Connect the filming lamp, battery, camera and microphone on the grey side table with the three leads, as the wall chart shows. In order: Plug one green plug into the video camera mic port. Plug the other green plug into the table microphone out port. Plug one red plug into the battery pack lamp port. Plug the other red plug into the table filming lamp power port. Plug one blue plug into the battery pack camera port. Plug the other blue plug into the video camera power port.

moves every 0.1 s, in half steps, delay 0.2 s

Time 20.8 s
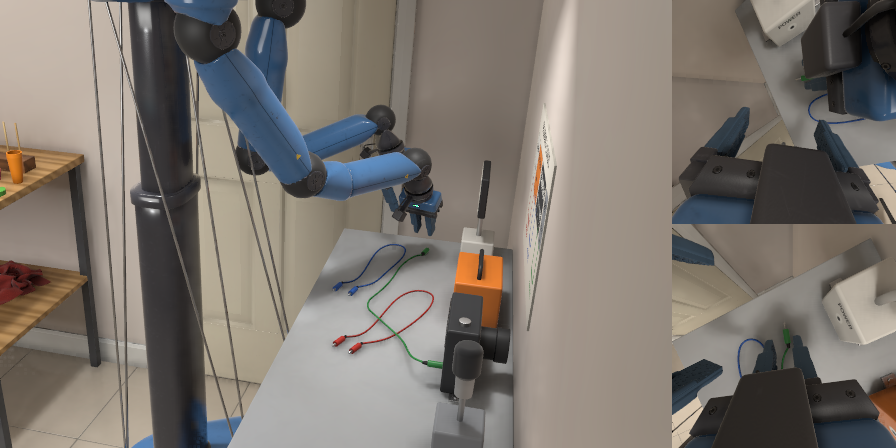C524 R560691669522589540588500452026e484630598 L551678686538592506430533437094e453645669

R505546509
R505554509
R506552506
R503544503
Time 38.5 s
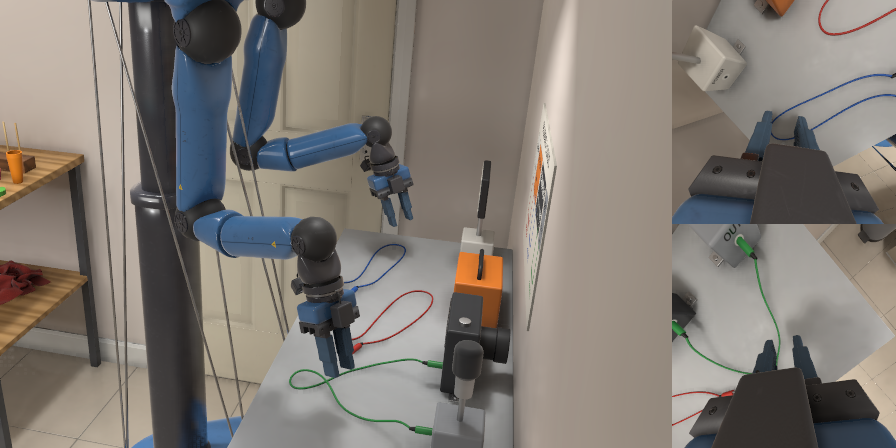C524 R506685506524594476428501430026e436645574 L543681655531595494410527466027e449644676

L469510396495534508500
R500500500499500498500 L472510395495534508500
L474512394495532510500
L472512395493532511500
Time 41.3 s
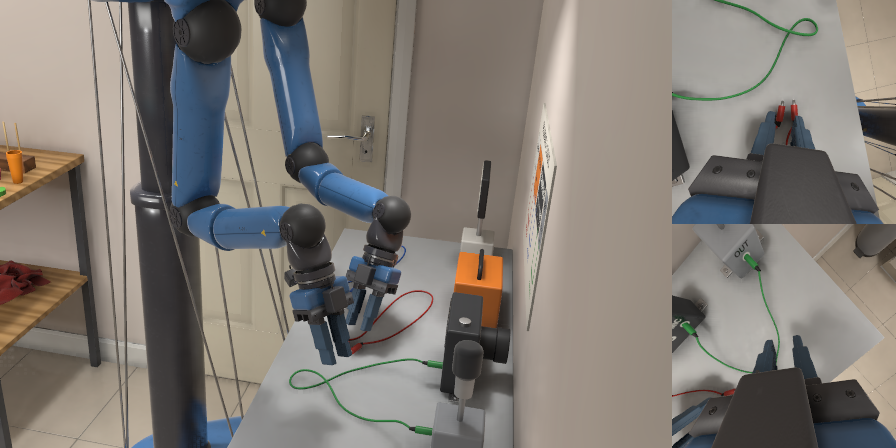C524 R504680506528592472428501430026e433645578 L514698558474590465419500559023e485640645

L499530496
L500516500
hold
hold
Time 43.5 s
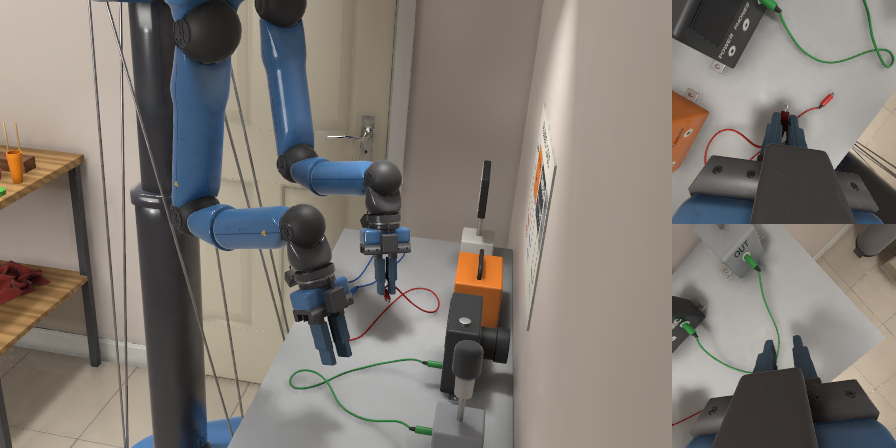C524 R504680506528592472428501430026e433645578 L530684574509595469403502477011e479644655

L541504549499442496500
L541508549496442495500
L541510549496442495500
L539512550494440496500
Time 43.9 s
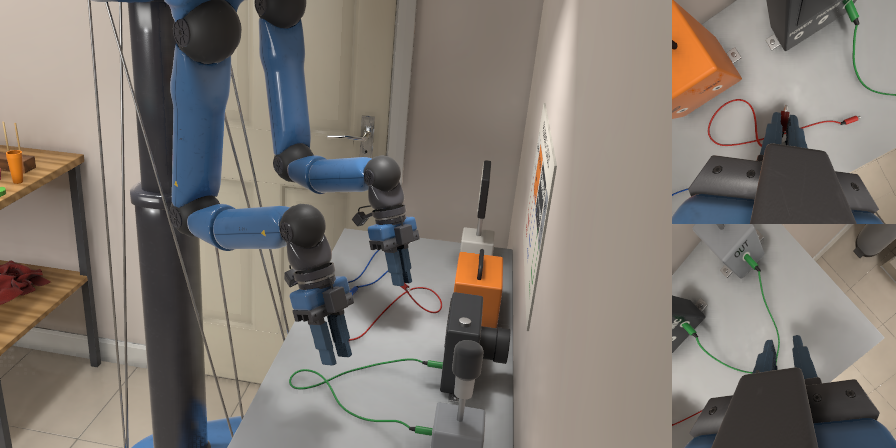C524 R504680506528592472428501430026e433645578 L539684584524594476423504437011e477645660

L539516550492440495500
L539518548494444494500
L531516540494456494500
L523512528494468494500
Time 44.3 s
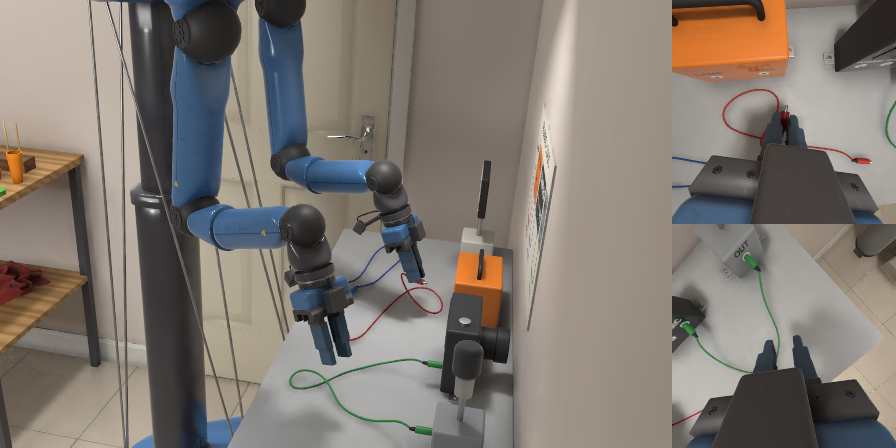C524 R504680506528592472428501430026e433645578 L548687595537592485459502409011e475645663

L512506515497482497500
hold
hold
hold
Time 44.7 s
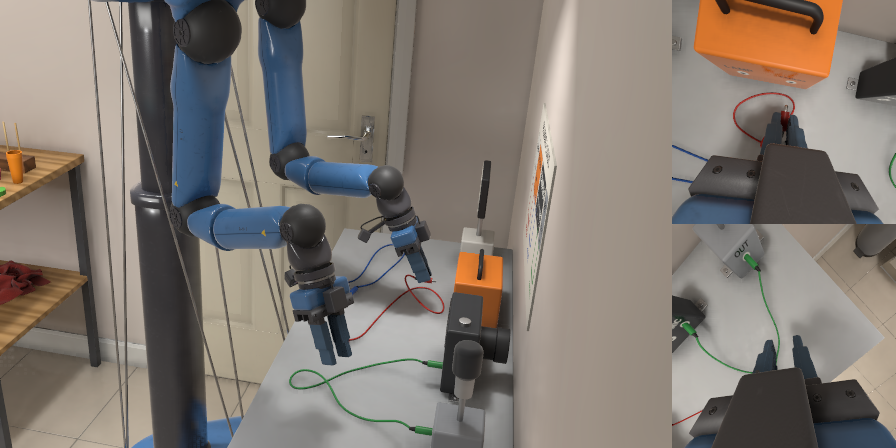C524 R504680506528592472428501430026e433645578 L553690601542590490478500402011e474646665

L500498500
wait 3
L511510524
L523522547
L530528559
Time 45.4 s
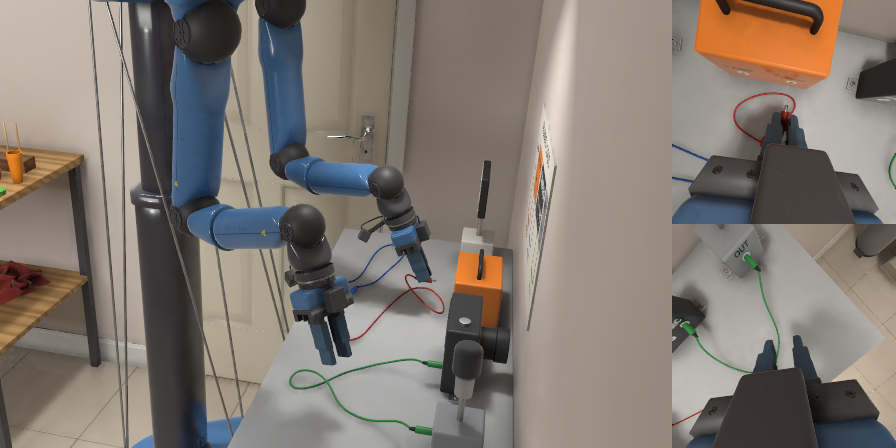C524 R504680506528592472428501430026e433645578 L553689601542590490478500402011e474646665

L533528562
L532524552
L531516538
L528508518
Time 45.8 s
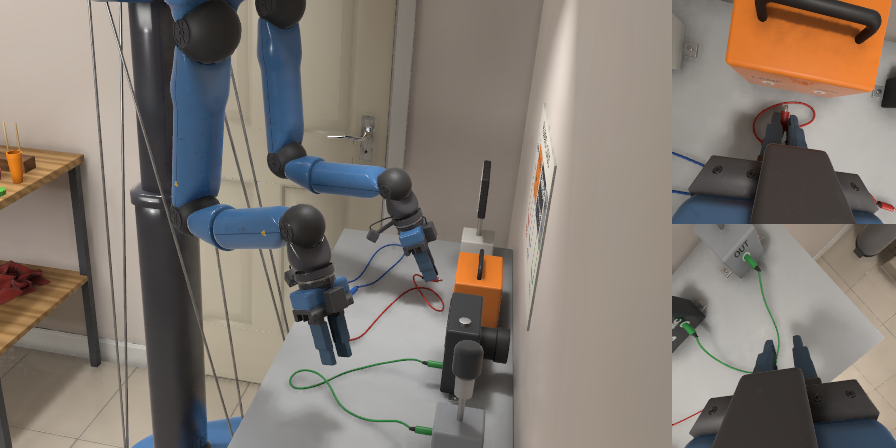C524 R504680506528592472428501430026e433645578 L559695612542590490478500402011e472646668

L522502501
R500500500 L519498495
L518498496
L516498496
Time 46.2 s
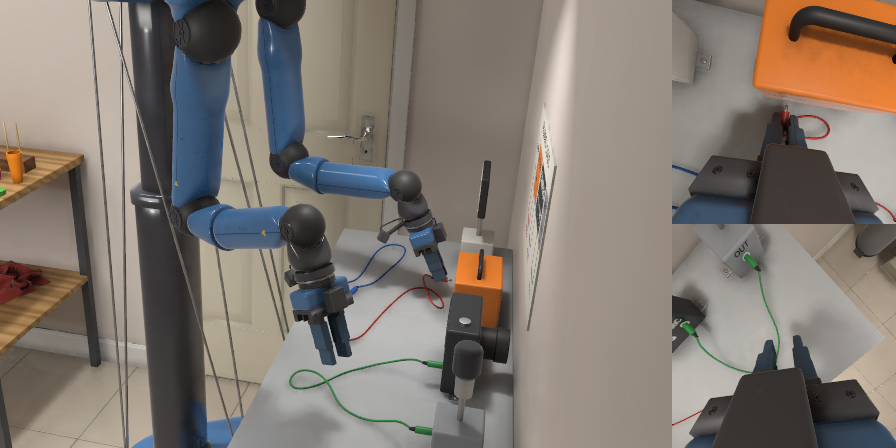C524 R504680506528592472428501430026e433645578 L565698617542590490478500402011e474646667

L518498496
L521500494
L526500495
L524498496
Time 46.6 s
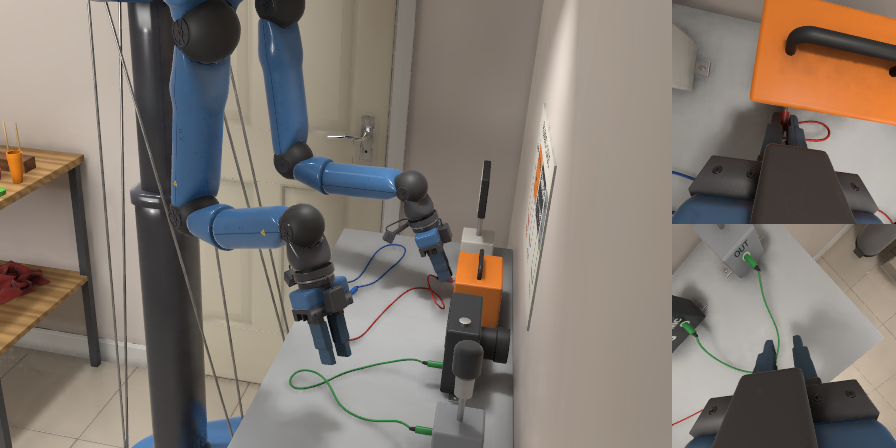C524 R504680506528592472428501430026e433645578 L567697617541591491478500402011e477645666

hold
L510498498
L506498498
L502498499
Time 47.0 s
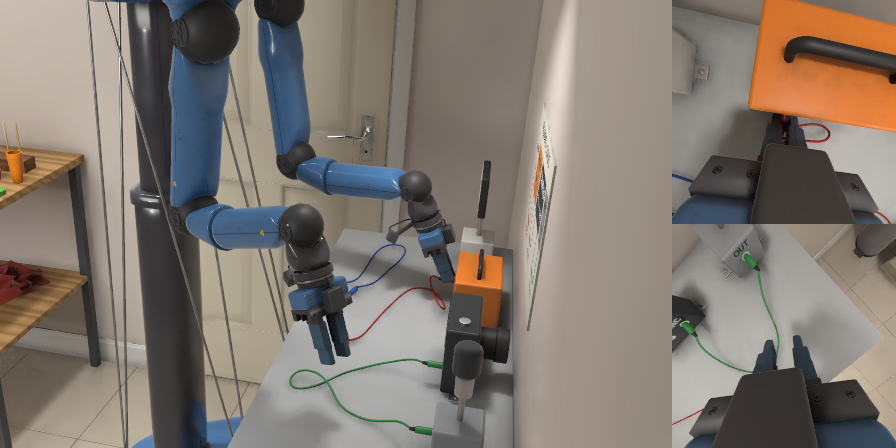C524 R503680506528592472428501430026e432645578 L569698616540591491478500402011e478645665

L498498501
hold
hold
hold
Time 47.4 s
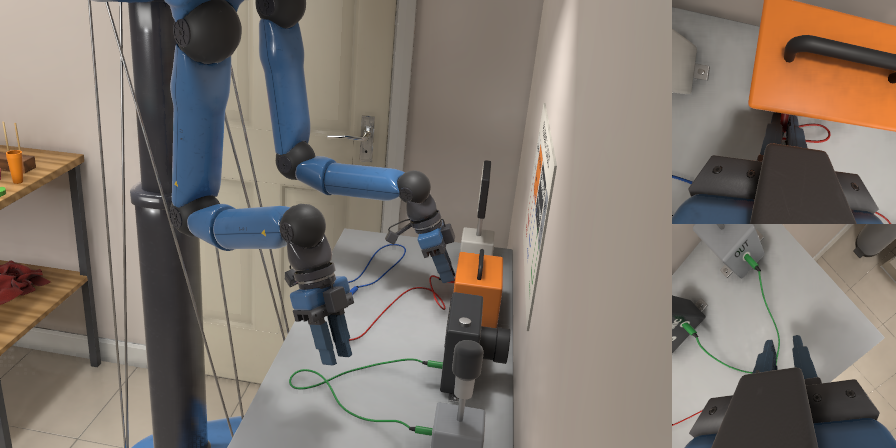C524 R504680506528592472428501430026e433645578 L569698616541590490478500402011e477645665

L498498501499500498515
hold
hold
hold
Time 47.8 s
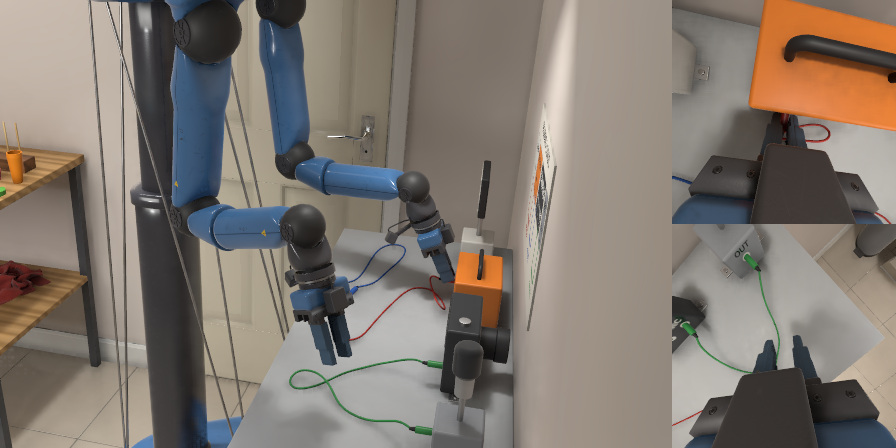C524 R504680506528592472428501430026e433645578 L569698616542590490478500402011e477645666

hold
hold
hold
hold
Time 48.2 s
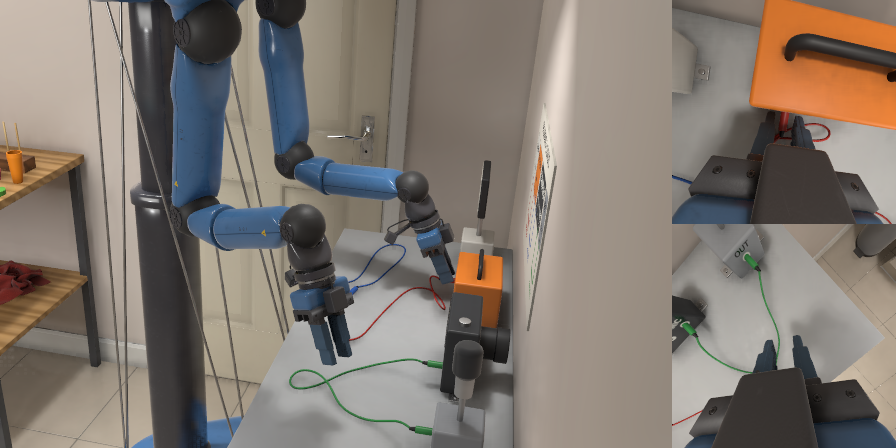C524 R504680506528592472428501430026e433645578 L568697616542590490478500402026e477645666

L483476500503508503500
L463454498506520504500
L444448482506534504500
L433454463508548505500
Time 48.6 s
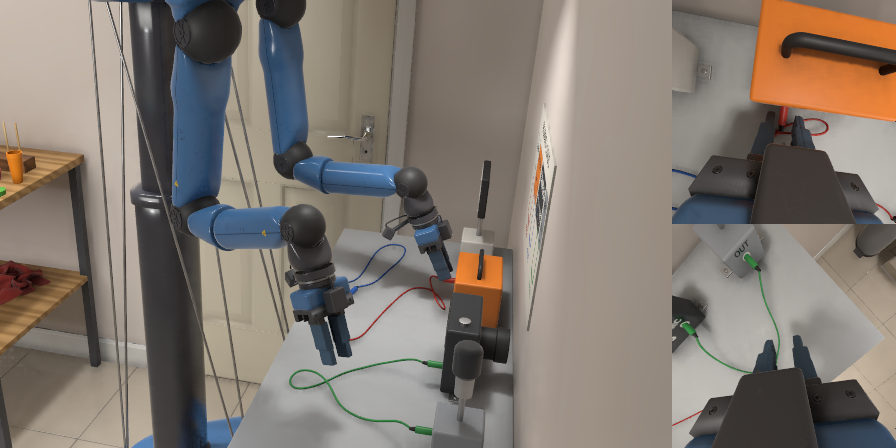C524 R504680506528592472428501430026e433645578 L567695616541590490476500403026e476645666

L431468444510556503500
L436486434507558502500
L438496429505560502500
L437498427505560502500
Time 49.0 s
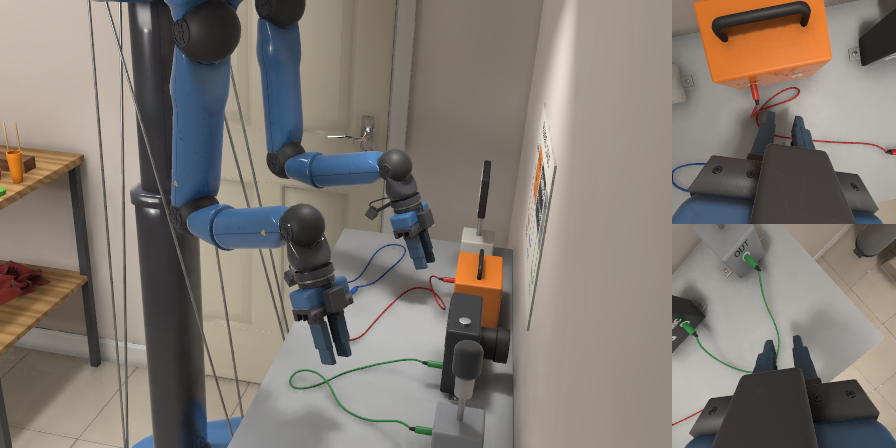C524 R504680506528592472428501430026e433645578 L552685607533592481440505420026e472646668

L437502427505560502500
L435506428501560504500
L436508430499558504500
L436510430498558505500
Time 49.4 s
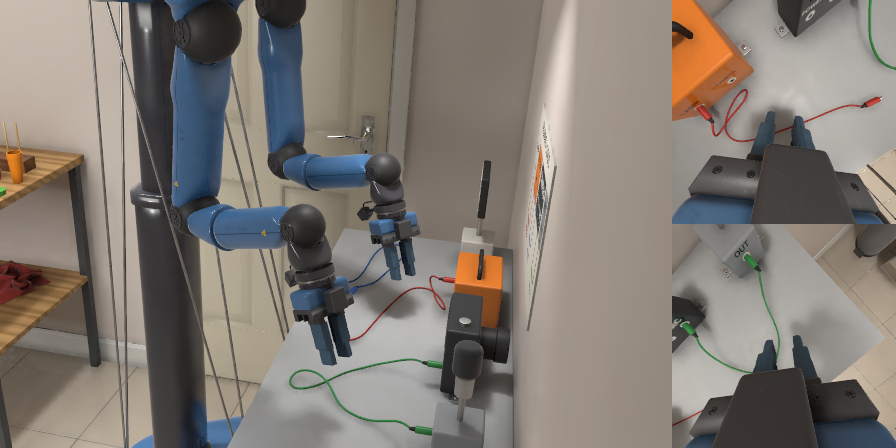C524 R504680506528592472428501430026e433645578 L538686591521594473411507455026e473646666

L434512430496558506500
L434514430494558506500
L437516432492558507500
L440514435490554508500
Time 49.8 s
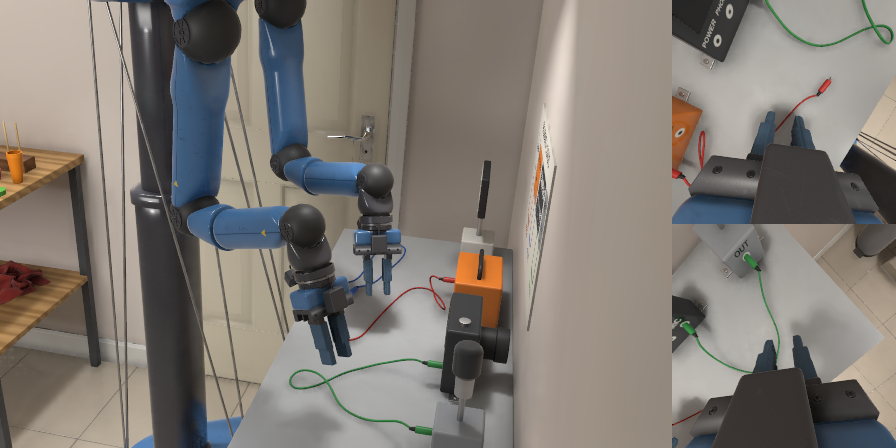C524 R504680506528592472428501430026e433645578 L523688576504594465400503498026e475645661

L450512446489544506500
L462508461491532503500
L480504480494516502500
hold
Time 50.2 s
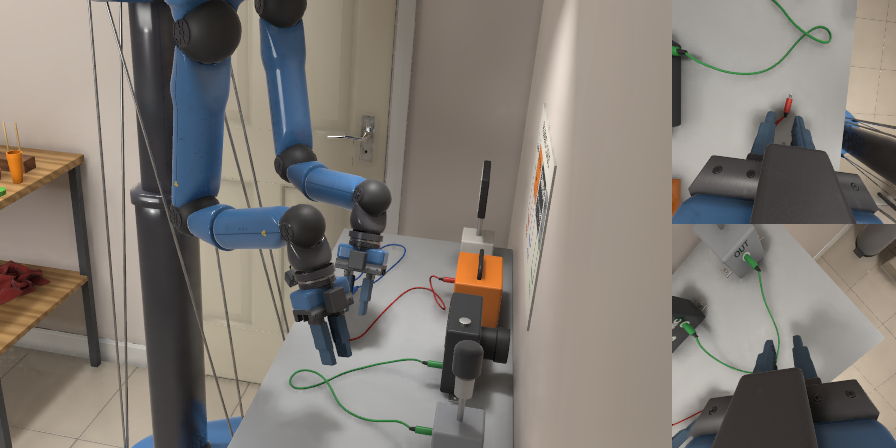C524 R504680506528592472428501430026e433645578 L511691563486591461406500535026e478644654

hold
hold
hold
hold
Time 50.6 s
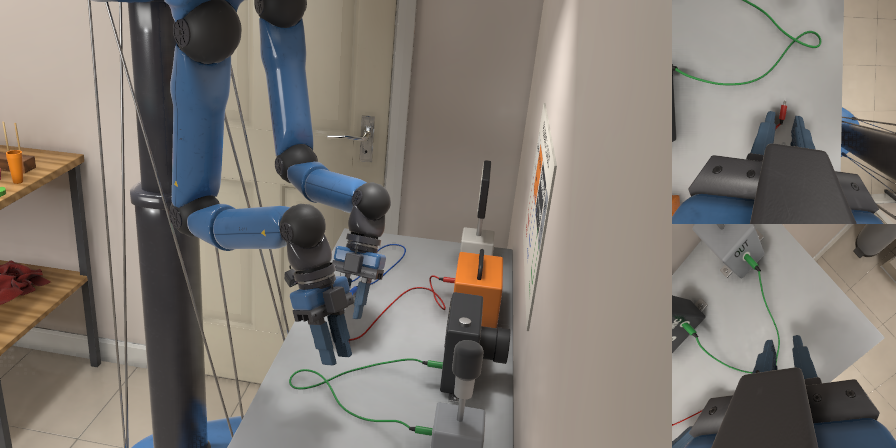C524 R504680506528592472428501430026e433645578 L510692561483590460408500539026e479643653

L499522496
L495544493
L495552491
L495550493
L496542495
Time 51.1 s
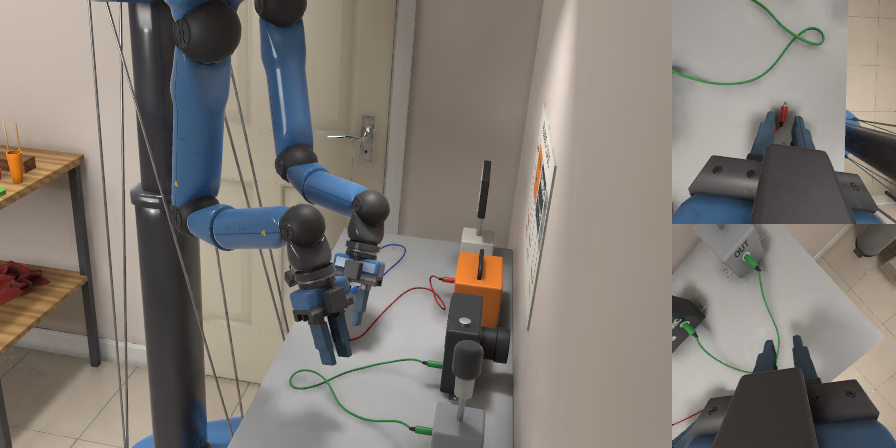C524 R504680506528592472428501430026e433645578 L509697560483590460408500538026e479643653

L499530498
L500516500
hold
hold
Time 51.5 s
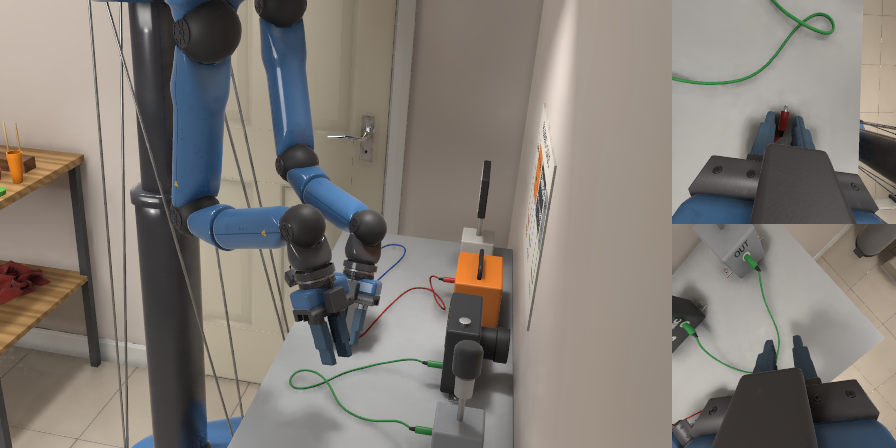C524 R504680506528592472428501430026e433645578 L508706559483590460408500538026e479643651

L500498500500500500474
hold
hold
L500500500
hold
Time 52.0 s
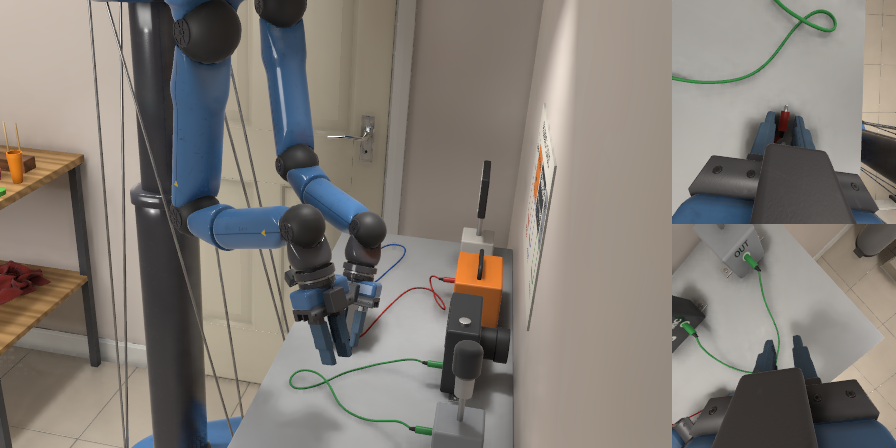C524 R504680506528592472428501430026e433645578 L508706559483590460408500538026e479643651

hold
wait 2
L502466506503492501500
L509434514506482500500
L522426537510468498500
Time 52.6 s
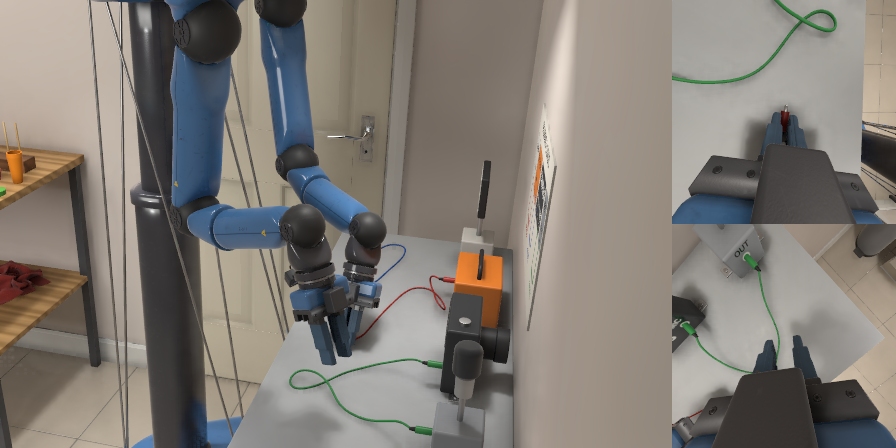C524 R504680506528592472428501430026e433645578 L508707559483590460408500538011e479643651

L536430559512458498500
L550448578510452498500
L558466590509448497500
L562476594507446495500
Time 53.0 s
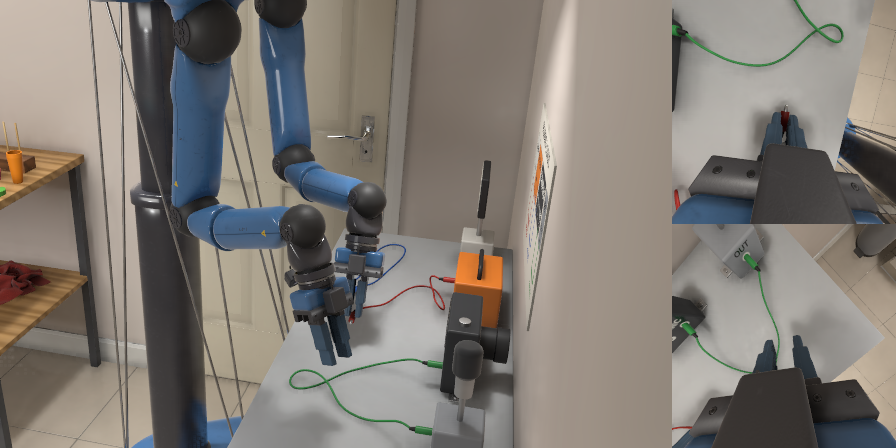C524 R504680506528592472428501430026e433645578 L513691567493593463401499517011e477644657

L562480594504446494500
L560484595504446492500
L560488595502446495500
L561494597501446496500
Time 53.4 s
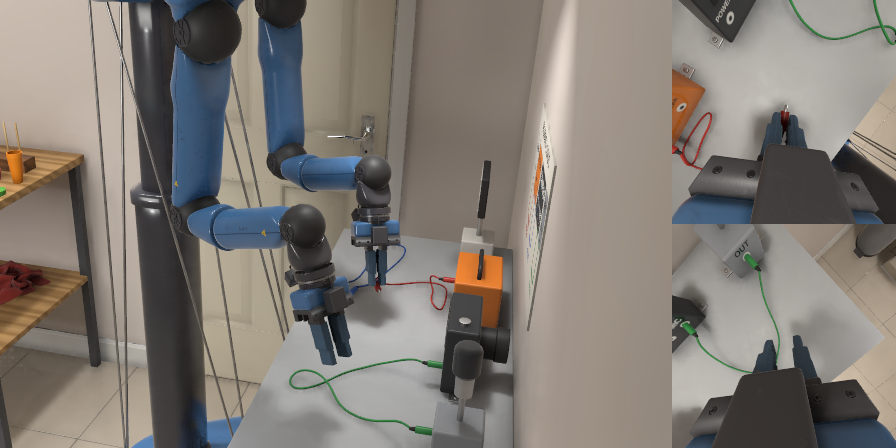C524 R504680506528592472428501430026e433645578 L527685587510594468403502477011e472646666

L562500599501446496500
L562506599499448496500
L561508597496448495500
L561512597496448495500
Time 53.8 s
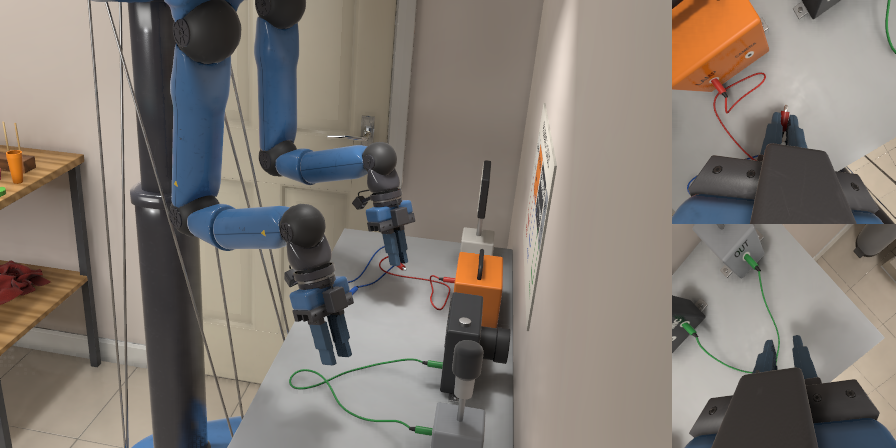C524 R504680506528592472428501430026e433645578 L540683608524594475420505440011e466646673

L559514598494450496500
L557516598494452496500
L556518595494452496500
L548516578494460496500
